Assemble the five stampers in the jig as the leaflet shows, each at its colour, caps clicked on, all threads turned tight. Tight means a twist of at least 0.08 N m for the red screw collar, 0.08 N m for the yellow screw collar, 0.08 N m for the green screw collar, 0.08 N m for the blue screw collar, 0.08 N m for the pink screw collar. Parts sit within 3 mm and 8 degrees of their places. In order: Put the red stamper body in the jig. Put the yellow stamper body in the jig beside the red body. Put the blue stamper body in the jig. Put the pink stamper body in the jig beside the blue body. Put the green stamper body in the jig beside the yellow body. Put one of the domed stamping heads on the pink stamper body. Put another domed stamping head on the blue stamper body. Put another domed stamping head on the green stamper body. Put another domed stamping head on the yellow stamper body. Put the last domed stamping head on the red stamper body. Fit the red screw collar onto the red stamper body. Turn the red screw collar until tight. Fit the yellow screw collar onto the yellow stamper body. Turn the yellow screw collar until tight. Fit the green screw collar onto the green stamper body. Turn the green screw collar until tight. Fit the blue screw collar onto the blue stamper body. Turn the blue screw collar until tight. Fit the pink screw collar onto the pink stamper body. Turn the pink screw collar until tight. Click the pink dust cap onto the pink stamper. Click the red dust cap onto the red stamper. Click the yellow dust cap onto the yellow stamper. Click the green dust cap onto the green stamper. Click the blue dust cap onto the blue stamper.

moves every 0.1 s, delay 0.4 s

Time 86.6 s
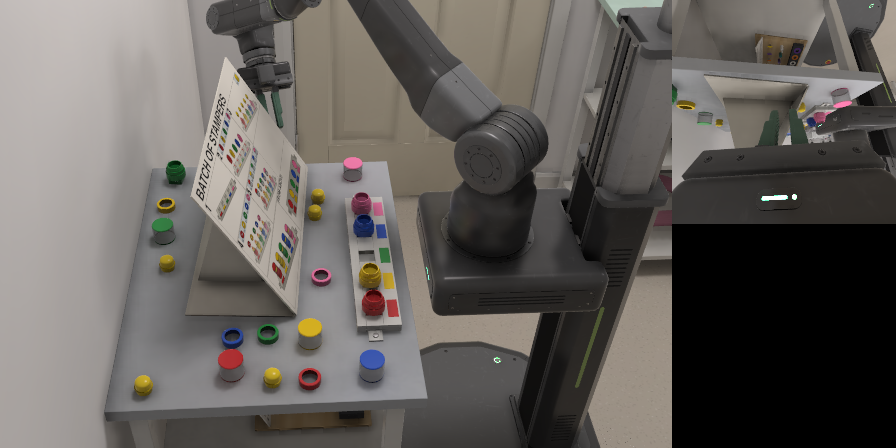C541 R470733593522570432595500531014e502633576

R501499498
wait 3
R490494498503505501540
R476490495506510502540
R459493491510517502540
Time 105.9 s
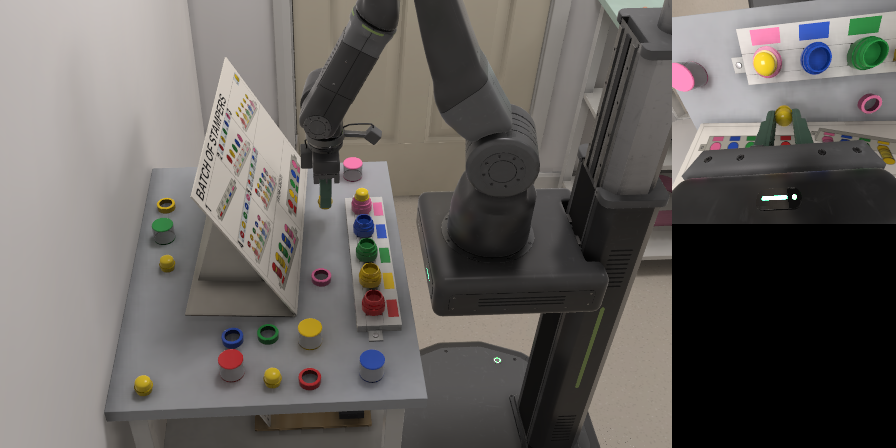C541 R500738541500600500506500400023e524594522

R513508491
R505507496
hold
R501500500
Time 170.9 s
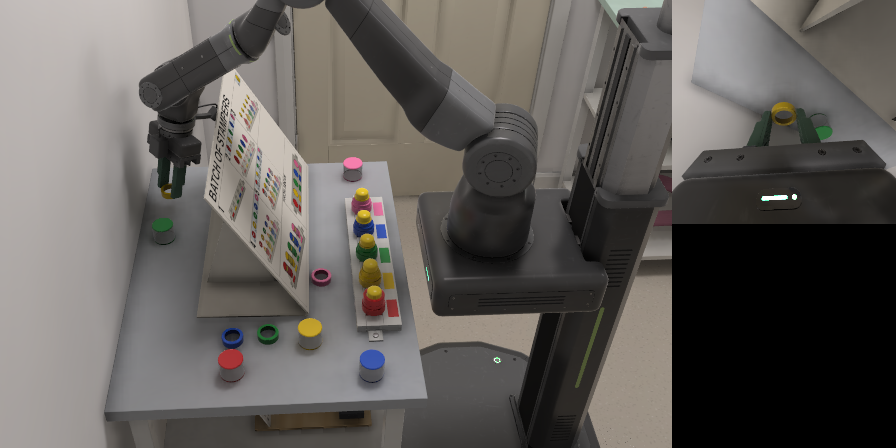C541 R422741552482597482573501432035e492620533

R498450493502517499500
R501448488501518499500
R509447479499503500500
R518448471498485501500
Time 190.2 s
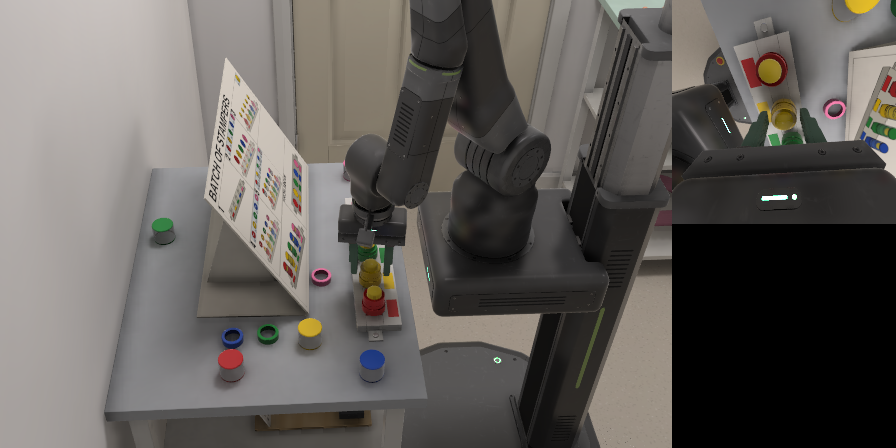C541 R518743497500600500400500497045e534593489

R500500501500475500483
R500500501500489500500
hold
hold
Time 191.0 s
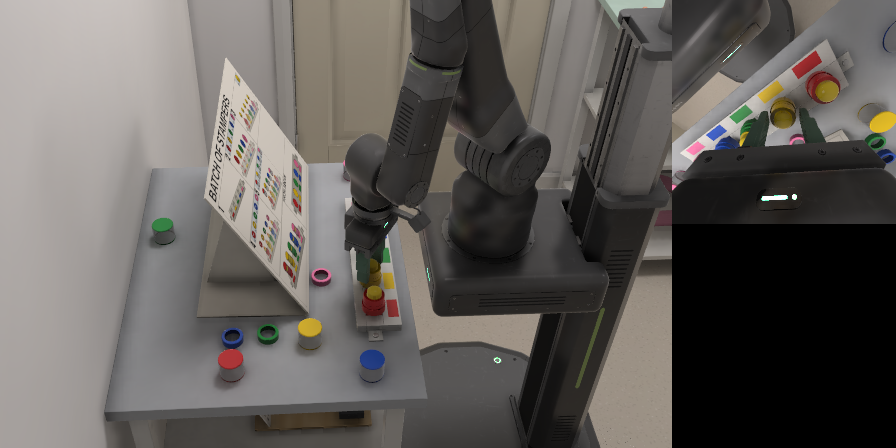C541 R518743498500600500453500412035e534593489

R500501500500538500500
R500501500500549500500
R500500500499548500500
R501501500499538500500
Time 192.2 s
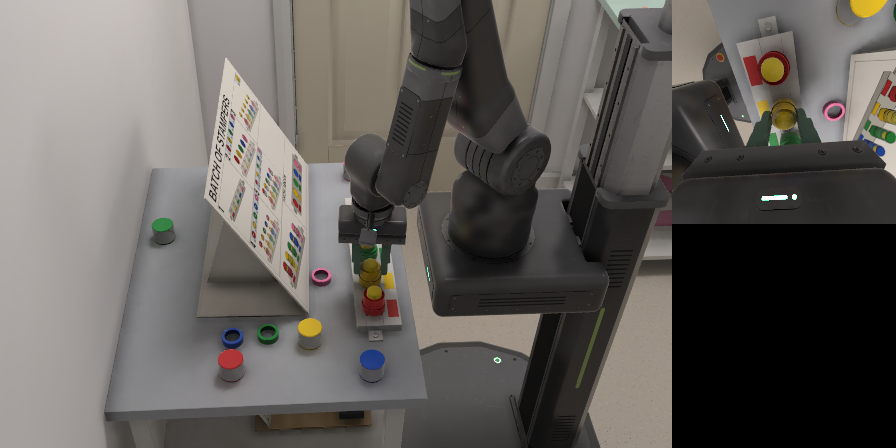C541 R518743498500600500400500508036e534593489

hold
R500500500500501500512
hold
hold
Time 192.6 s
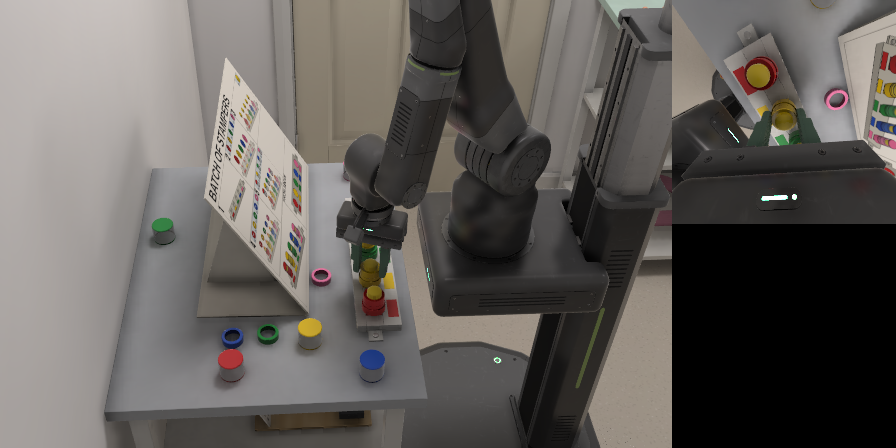C541 R518743497500600500404500529035e534593489

hold
hold
hold
R501498501
R500488499500497501500
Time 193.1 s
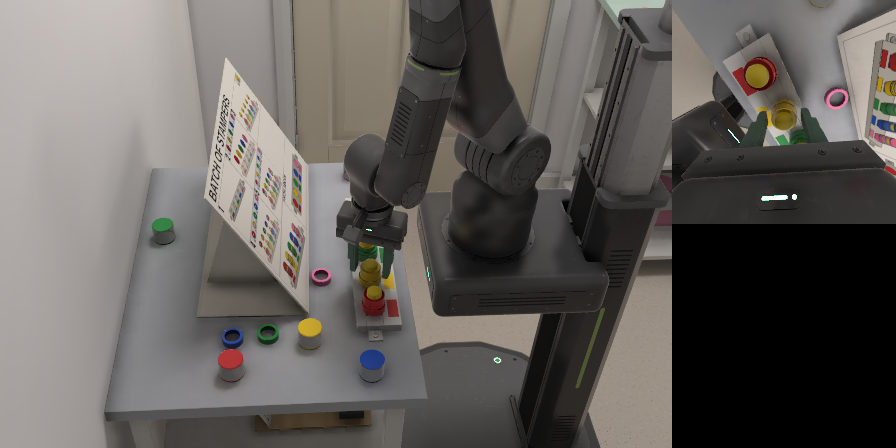C541 R518743497500600500405500530047e534593489

R499479496500492501507
R494478489499480500500
R488484482498467500500
R482490477497456500500
R480495474497451499500
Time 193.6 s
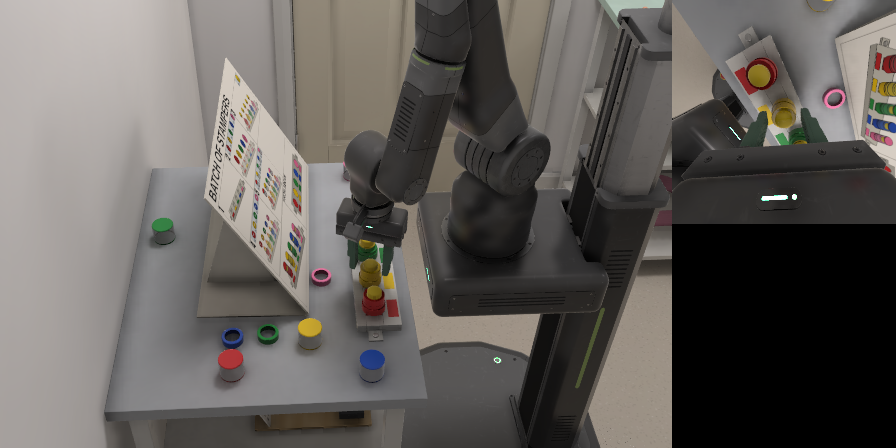C541 R518740497500600500404500527047e537592491

R478499473497448498500
R478501472497447498500
R478502471498448498500
R478503471498448498500
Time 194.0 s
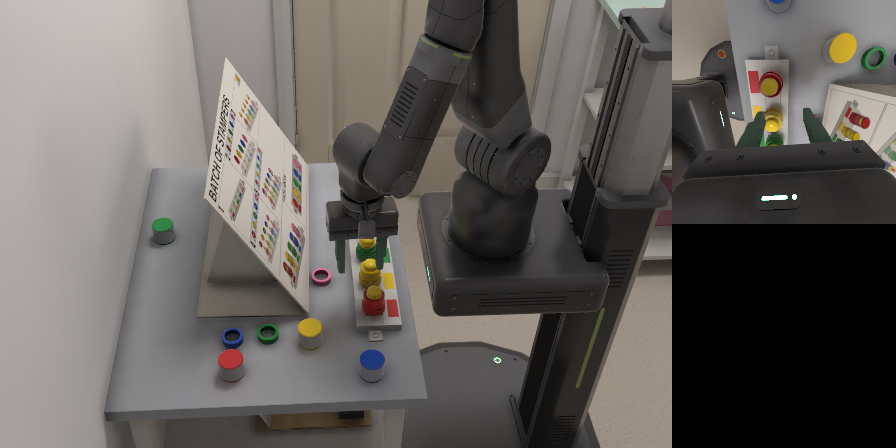C541 R512733489500600497403500476054e545588496

R479504471498447497500
R479504472499447496500
R478504473500448496500
R476505475500448497500
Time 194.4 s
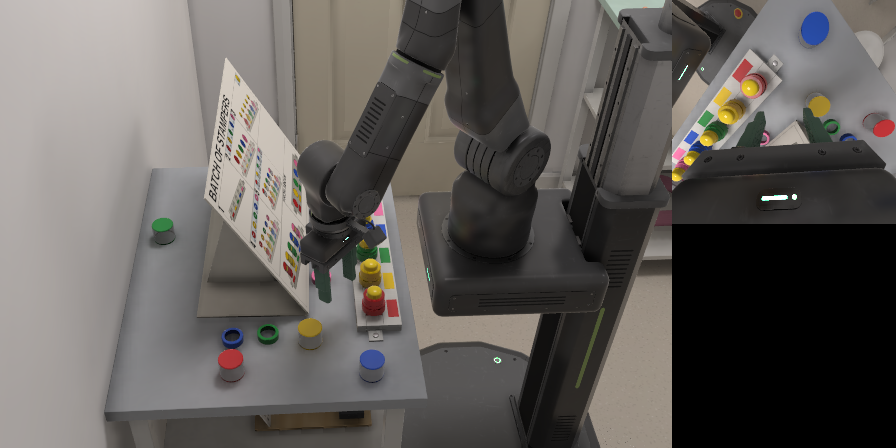C541 R503734476507600496447501415054e539591491

R474507481500449497500
R471509490501451498500
R469513505501456498500
R469515518501463499500
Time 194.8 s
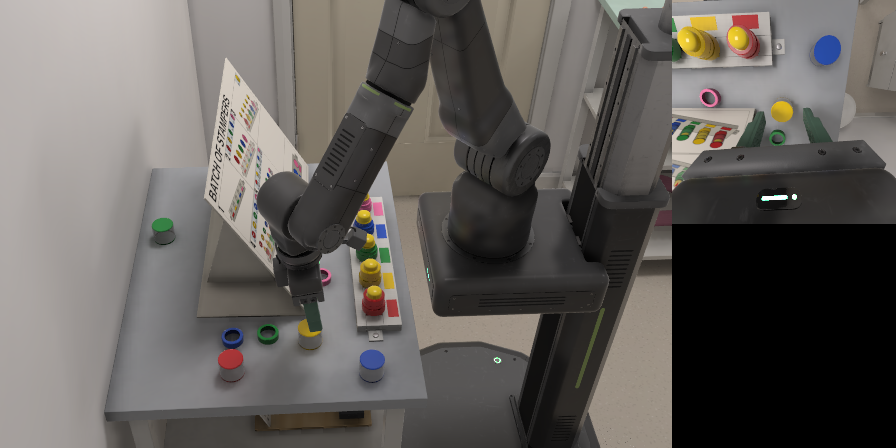C541 R493736464513599504522501402054e531597481

R477516523500474500500
R487515520500484501500
R495509512500493501500
hold
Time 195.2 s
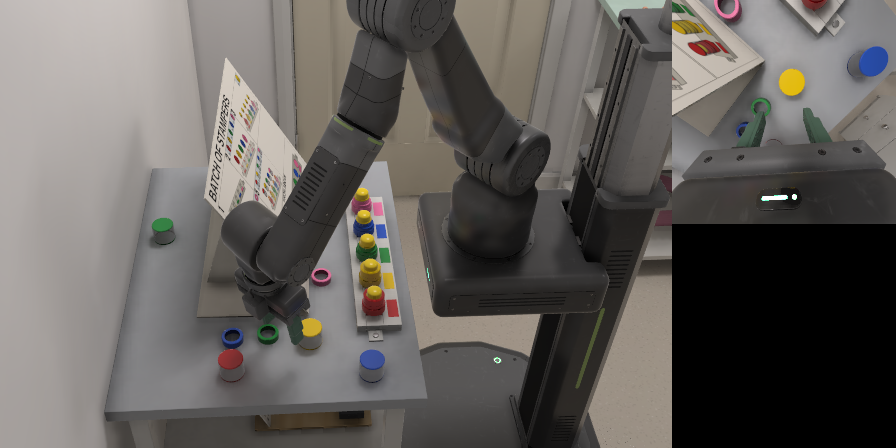C541 R481741462511598514579500438054e523605474

hold
hold
hold
hold
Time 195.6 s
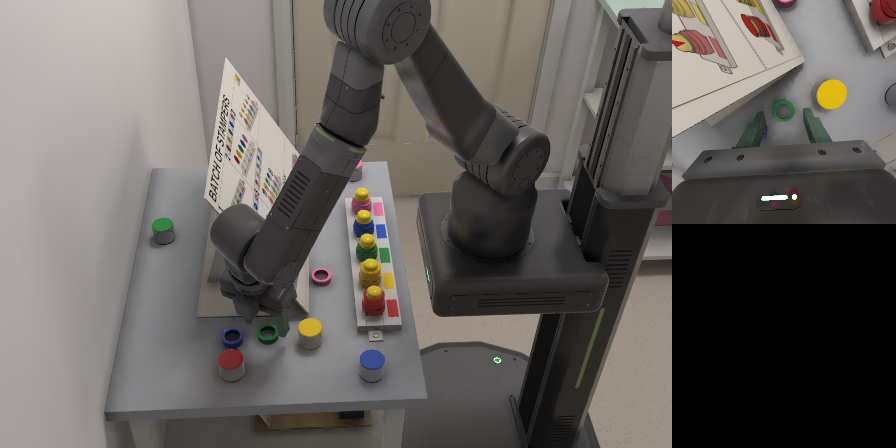C541 R475746469508598516590500456054e516609474

R501499501
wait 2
R501506502
R501513502
R501514501
R501510501
R501506501
R501503501500500500474
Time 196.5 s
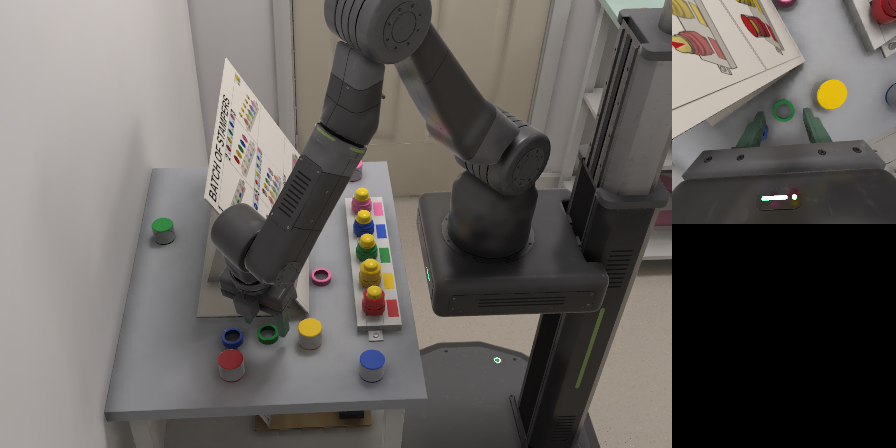C541 R475747469507598516590500455054e515609474

hold
R501500501
hold
hold
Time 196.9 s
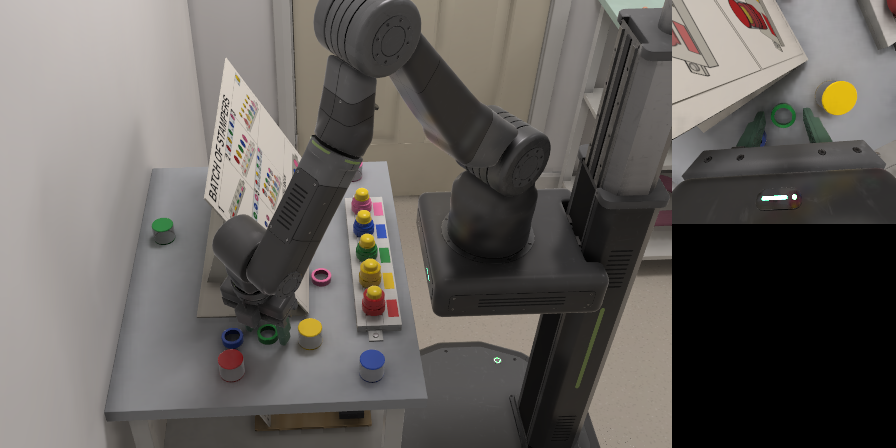C541 R475752469508598516590500455054e513612472

hold
R501497500
R502487498500499500500
R504476496500497500504
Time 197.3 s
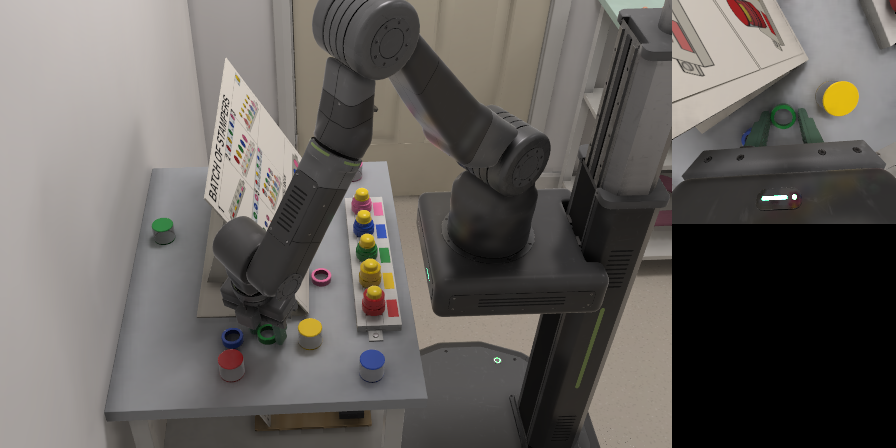C541 R475752469508598516590500455035e512613471

R514468495501494499500
R524466495502492499500
R534469503502494499500
R540474515
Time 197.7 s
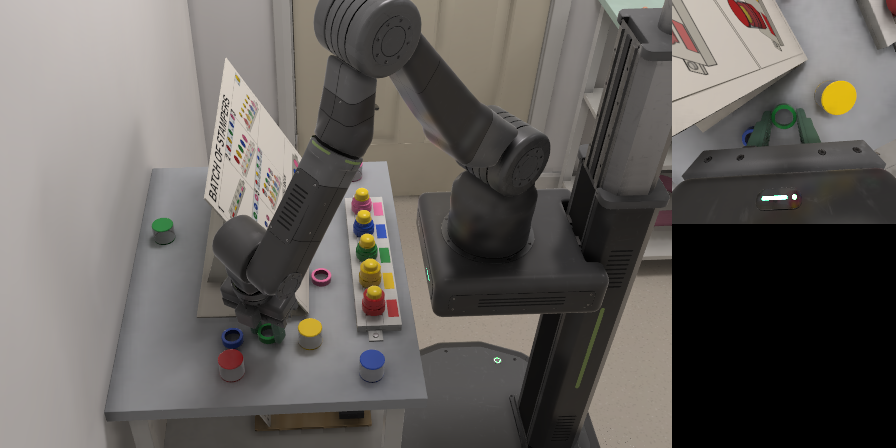C541 R475750468508598516590500456035e514611472

R541481530500502500500
R538486542500505500500
R534489549499508500500
R532491551499510500500
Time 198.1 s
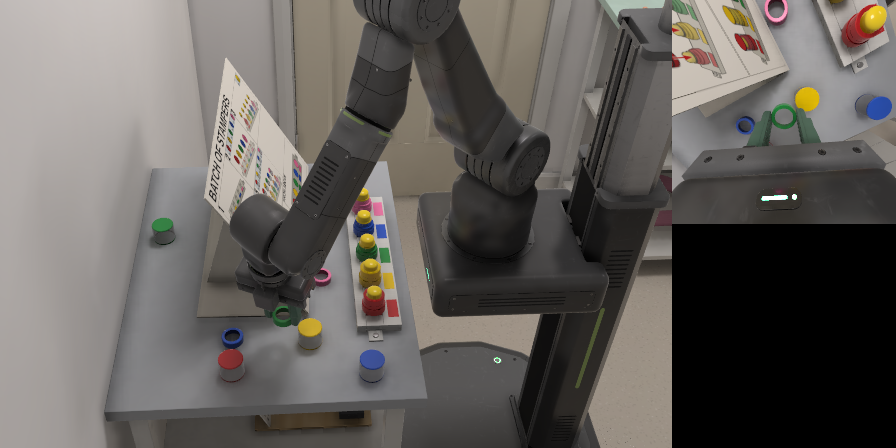C541 R484737467507598519593500464035e526602476

R530494552500510500500
R529496552500509500500
R526500549499509500500
R523504543500508501500
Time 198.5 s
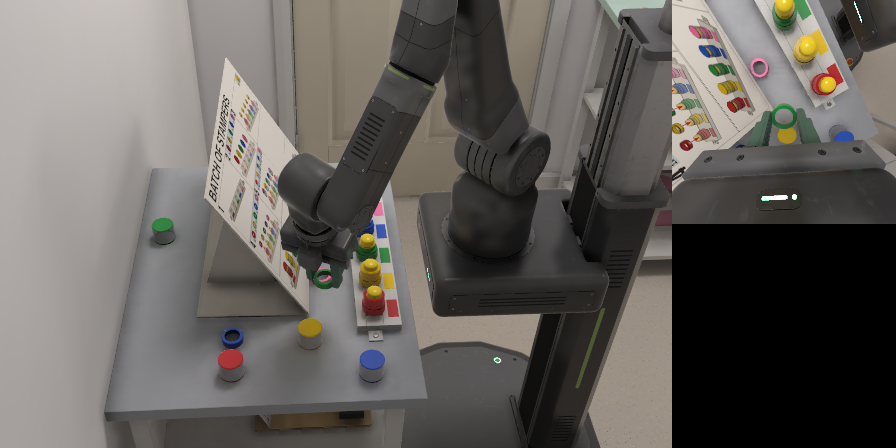C541 R500730483508598517591500458035e538592488

R517510531500506501500
R510513519500504500500
R504509508
R501503502
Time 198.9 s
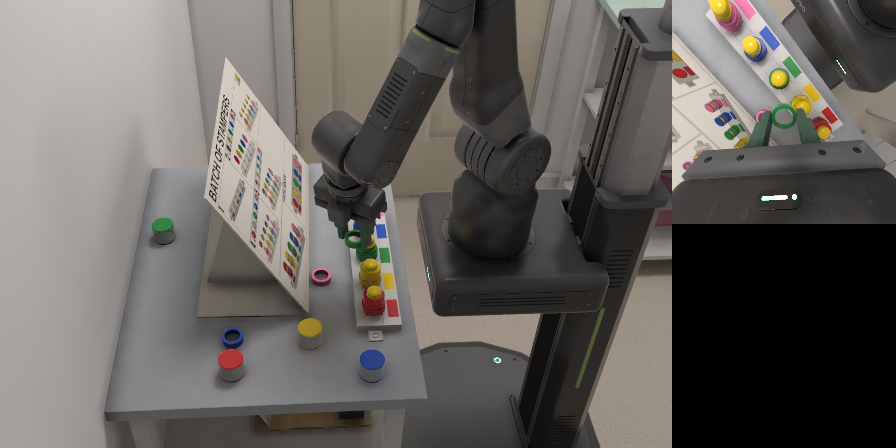C541 R512729505510598514584500446035e545587501

hold
hold
hold
hold
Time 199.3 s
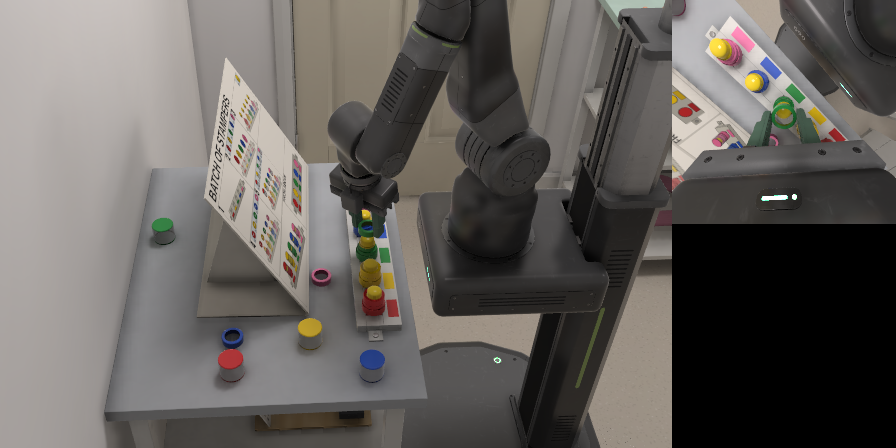C541 R517733514510599514580500440035e541588503

R499500500
hold
hold
R500500500
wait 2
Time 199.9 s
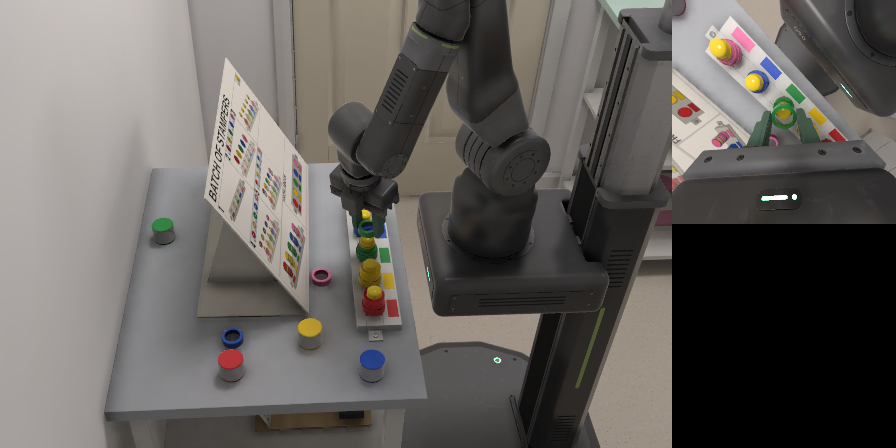C541 R517733514510599514580500441035e541588503

R500506500
R500512501
R500514501
R501513500
R501510500
R501507500
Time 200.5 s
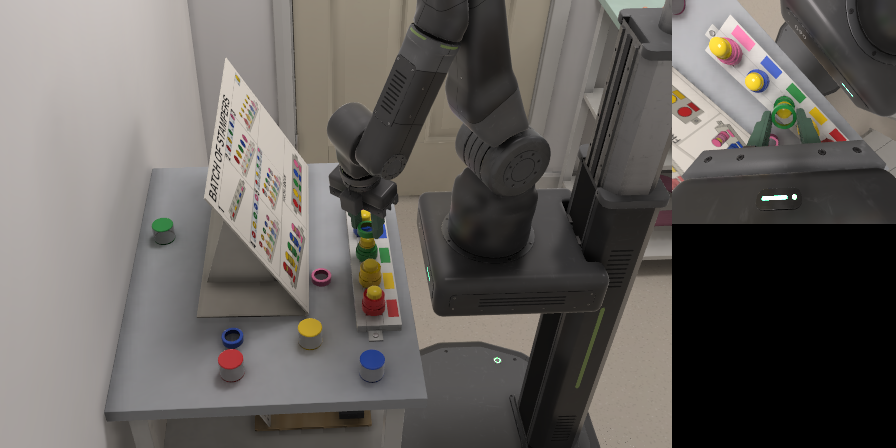C541 R517734514510599514580500441035e539589502

R500505501
R500505500
R500503500
hold
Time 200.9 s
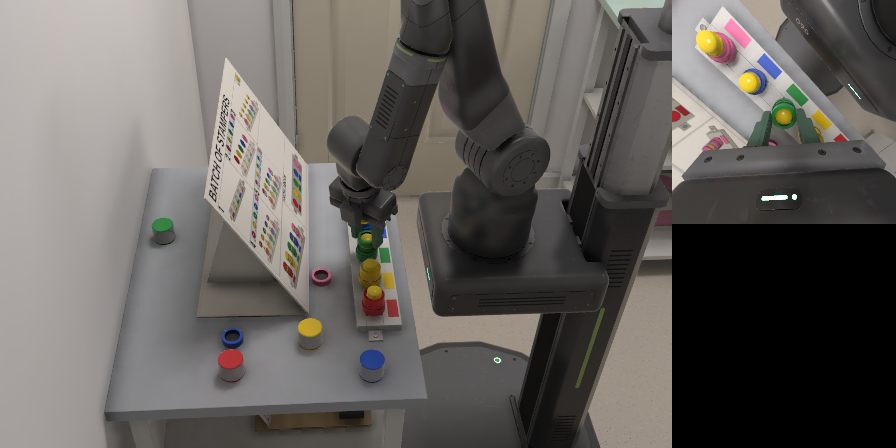C541 R517740514510598514580500441035e531592498

hold
R500501500500500500510
hold
hold
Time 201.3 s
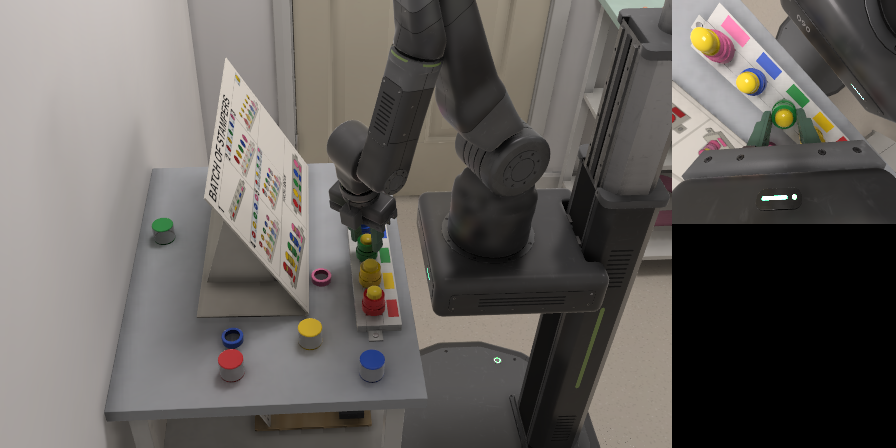C541 R517741514510598514580500441035e528594497

hold
hold
hold
R501499500498494502500
R500499500493483504500
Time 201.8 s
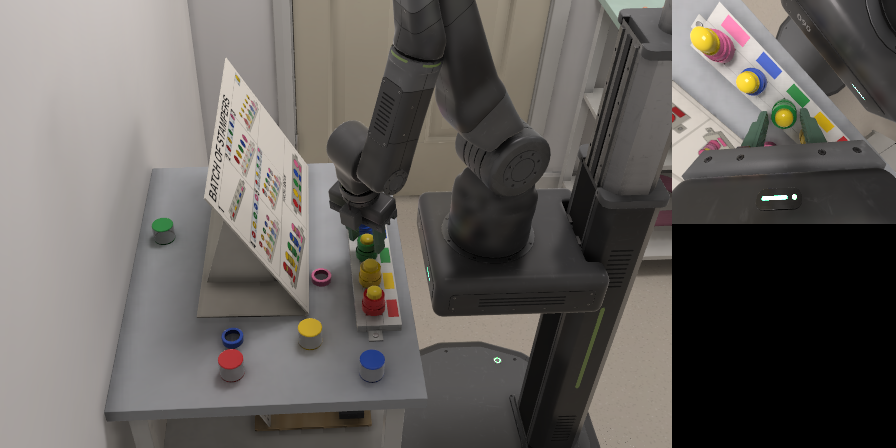C541 R517742514510598514581500441045e528594497

R500500500491474505500
R500500500491470504500
R501500500492468503500
R501500500494460501500
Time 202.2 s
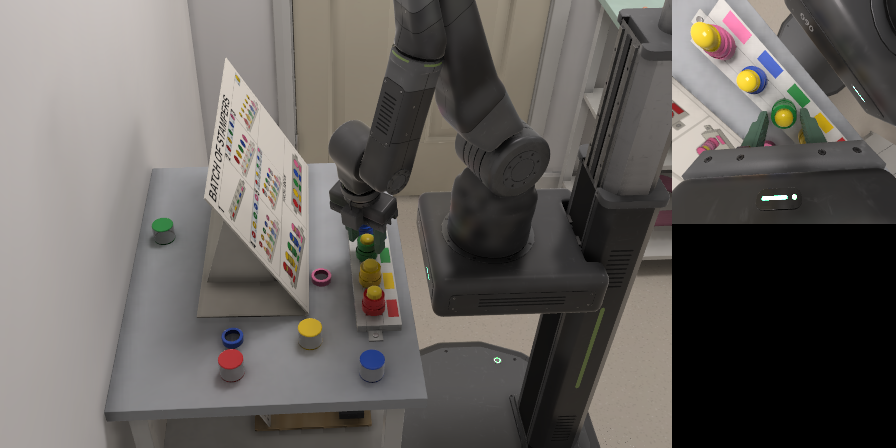C541 R517742514508599512584500446045e528594497

R501500500498451500500
R500500500500446500500
R500500500500445500500
R500500500500445500500
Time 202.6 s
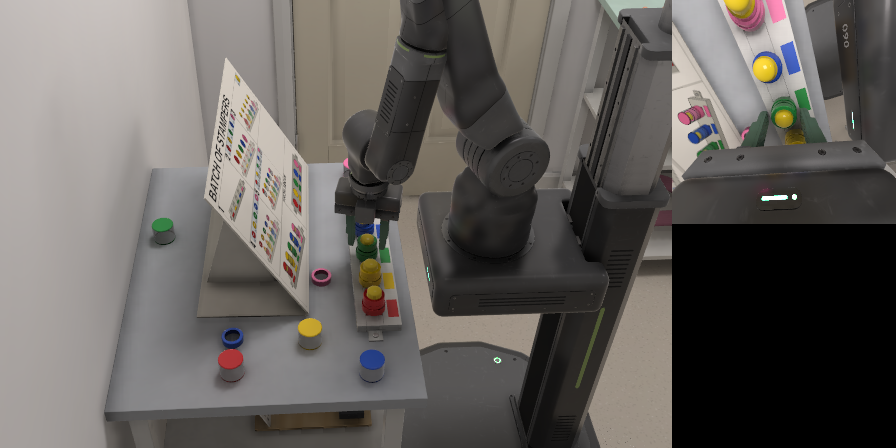C541 R517742514500600501599500489045e530593501

R501500500500445500500
R501499500500446500500
R500499500500448500500
R500500500500455500500
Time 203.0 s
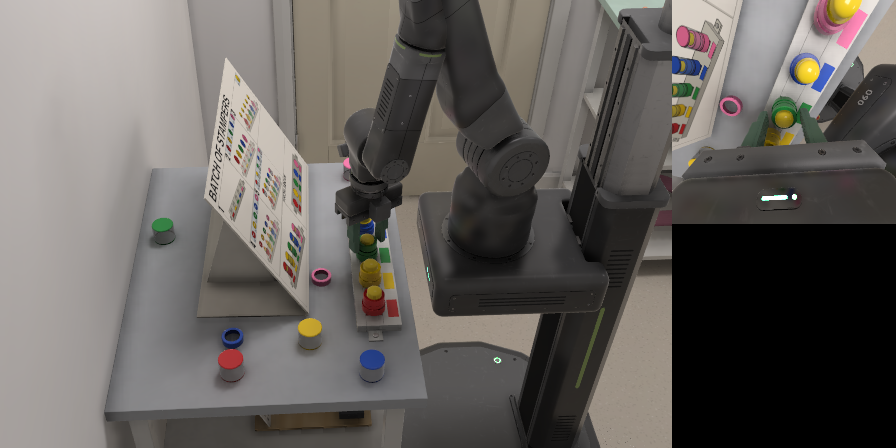C541 R517742514500600500578500562045e530593501

R500500500500464500483
R500500500500479500500
R500500501500492500500
hold
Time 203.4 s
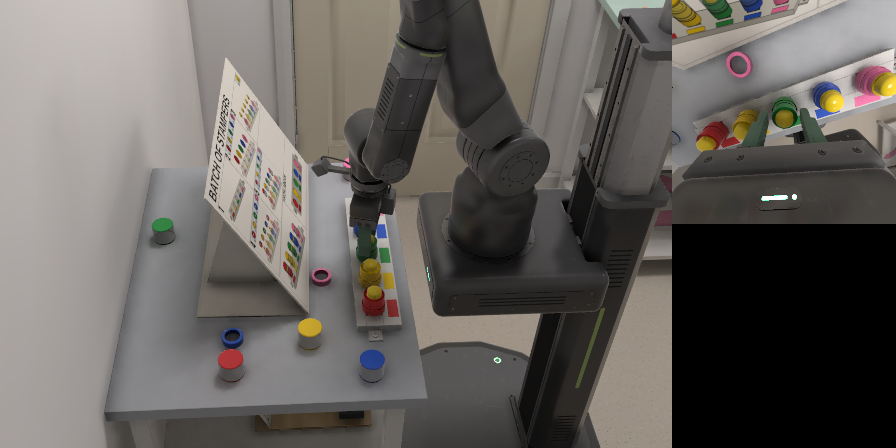C541 R517742514500600500512500599045e530592501

hold
R501499500
hold
hold
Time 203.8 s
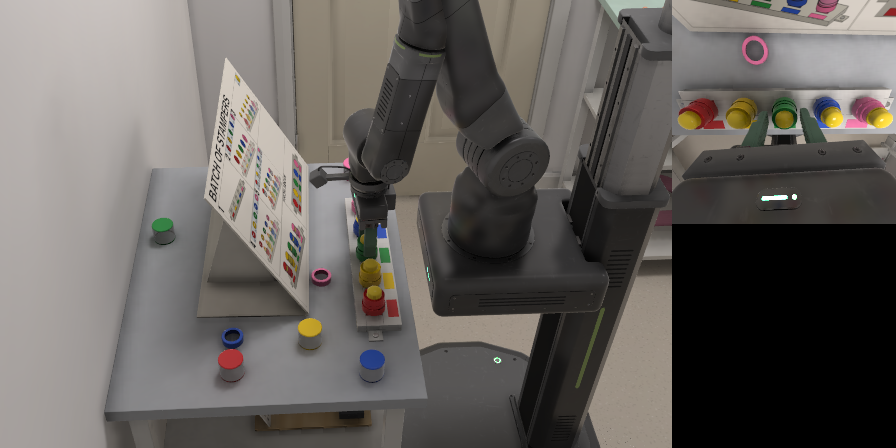C541 R517742514500600500486500599045e530593501

R500500500500502500500
R500501500500515500500
R500501500500530500504
R500501500500543500500
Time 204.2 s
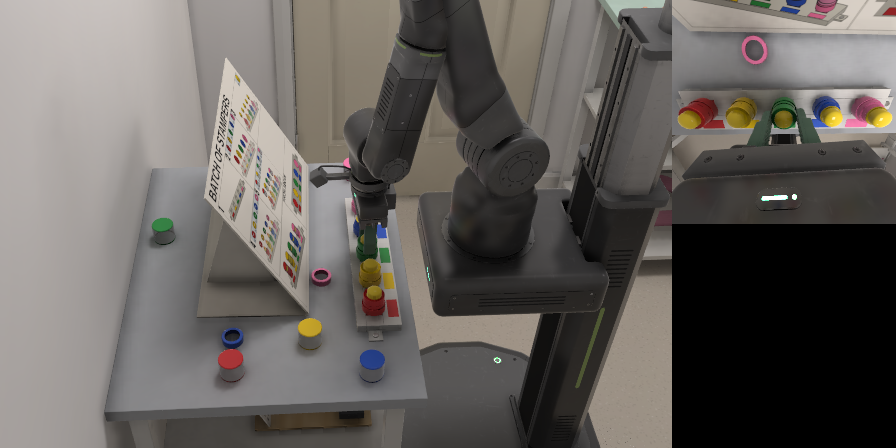C541 R517742514500600500486500599035e530592501

R500501500500552500500
R501501500500556500500
R501501499500556500500
R501501499500556500500
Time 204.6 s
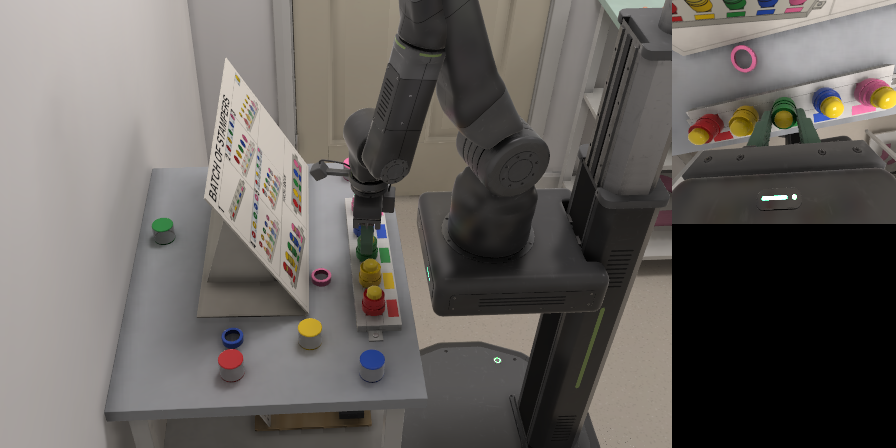C541 R517742514500600500515500599035e530593501

R501501500500556500500
R500501500500556500500
R500501500500556500500
R501501499500556500500
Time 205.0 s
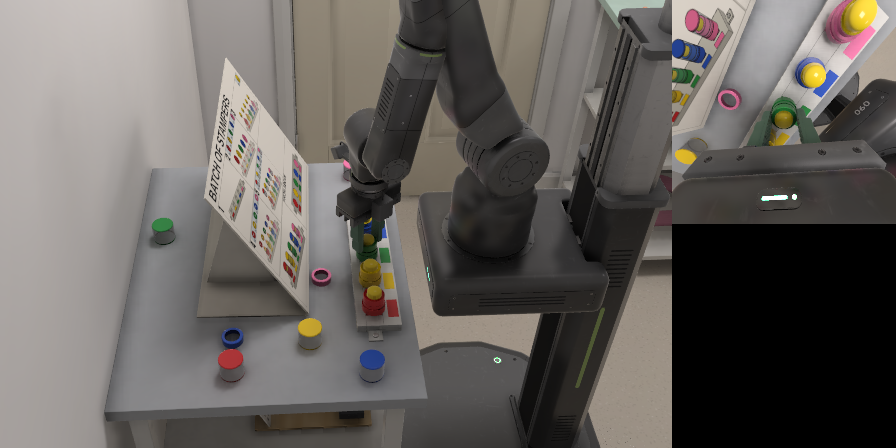C541 R517742514500600500582500557035e530593501

R501501499499557500500
R501501499499557500500
R501501499499556499500
R501501499500556499500
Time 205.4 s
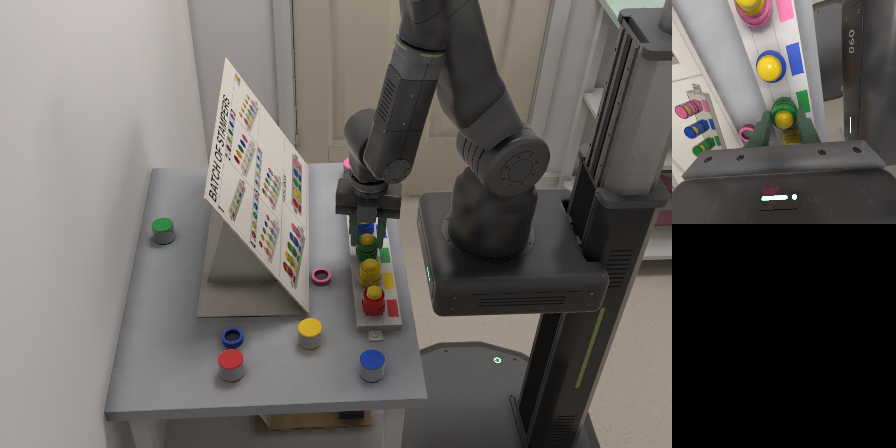C541 R517742514500600500598501479035e529593501

R501501499500556500500
R501501499499556500500
R501501499499556500500
R501501499499557500500
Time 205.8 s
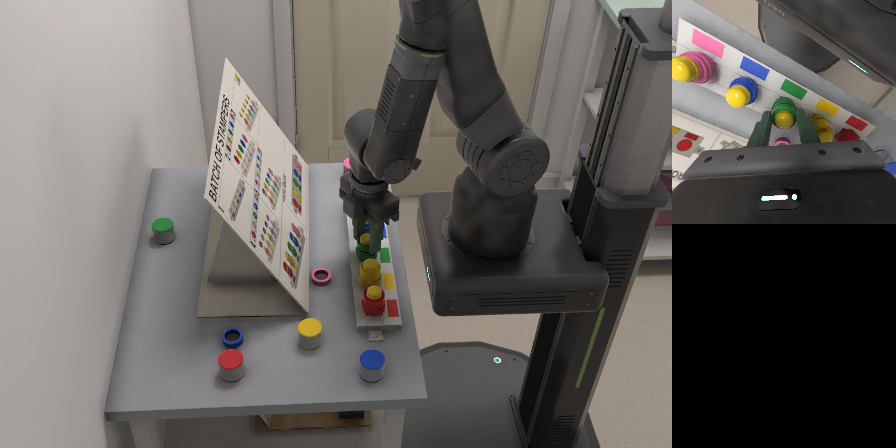C541 R517742514500600500551500414035e529593501

R501501499499557500500
R500501499499556500500
R500501499499556500500
R500501499500556501500
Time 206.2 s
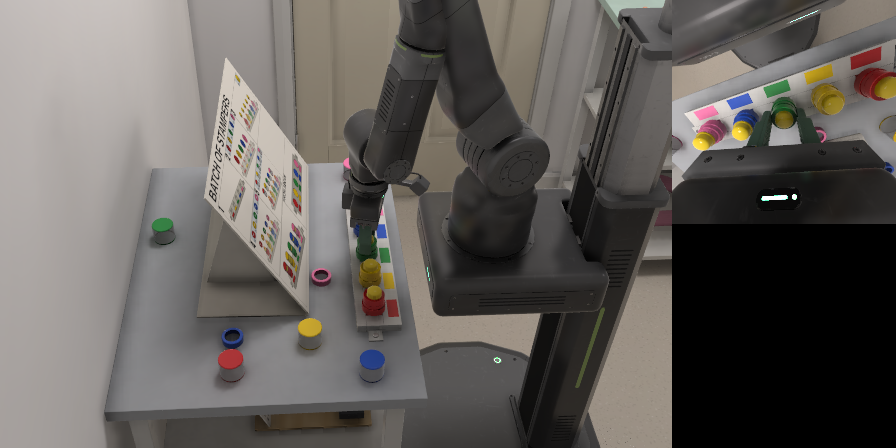C541 R517742514500600501472501404035e529593501

R500501499500556501500
R500501499499556501500
R500501500499556500500
R500501500500556500500
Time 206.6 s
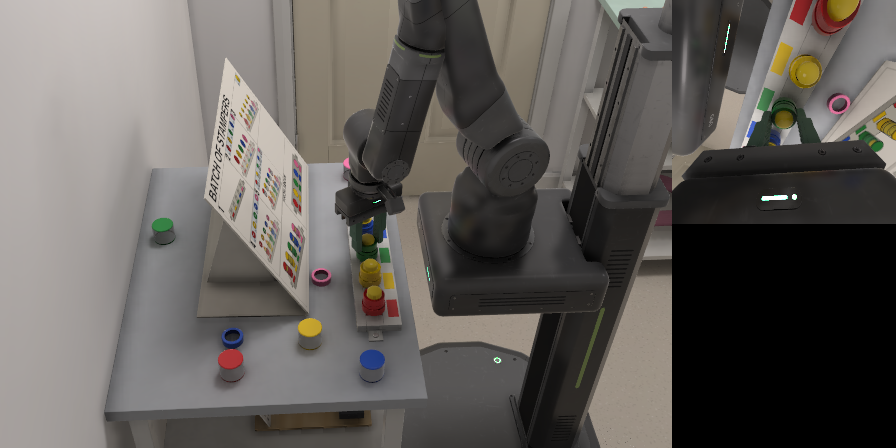C541 R517742514500600500410500455035e529593501

R500501499500555500500
R500501499500546501500
R500501500500534501500
R501501500500520500500
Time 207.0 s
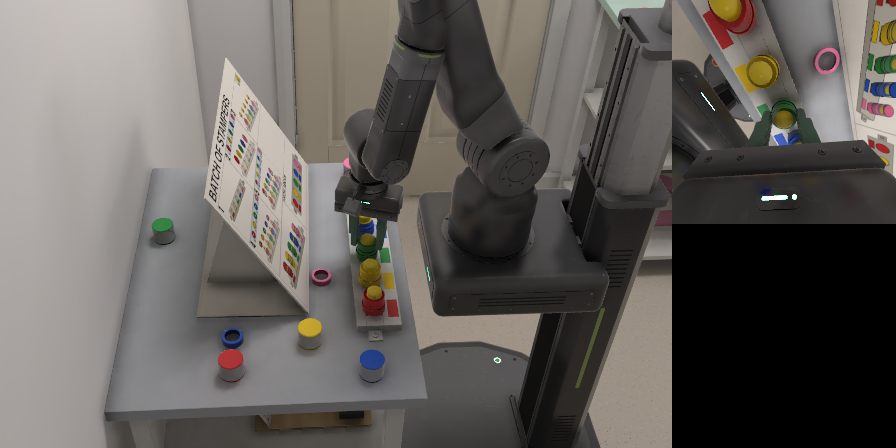C541 R517742514500600500406500535035e529593501

hold
hold
R501501500500500500510
hold
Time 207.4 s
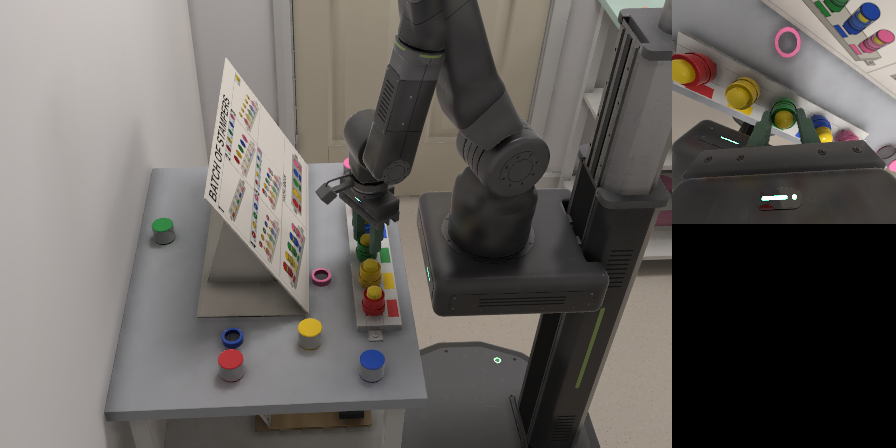C541 R517742514500600500443500582035e529593501

hold
hold
R500500500500498500500
R500499500500485500500
R500499500500470500500
